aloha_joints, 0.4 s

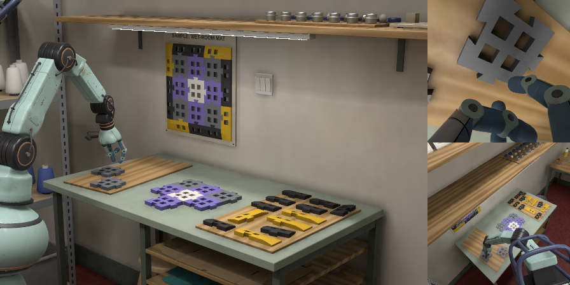R joints -18 23 102 -10 32 18, 506 154 73, 23 3 -97, 96 12 24, 31, tips 0 28 103, 19 10 147, -18 10 147. Torso joints 195. Base. Camera -1074 -1887 749, 71 66 -23, 68 -73 0
[-0.306, 0.396, 1.781, -0.177, 0.561, 0.312, 0.22, 0.000, 0.028, 0.103, 0.019, 0.010, 0.147, -0.018, 0.010, 0.147, 0.195, 0.000, 0.000, 0.000]

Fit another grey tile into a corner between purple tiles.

[-0.368, 0.439, 1.738, -0.189, 0.588, 0.360, 0.22, 0.000, 0.028, 0.102, 0.019, 0.010, 0.147, -0.018, 0.010, 0.147, 0.195, 0.000, 0.000, 0.000]
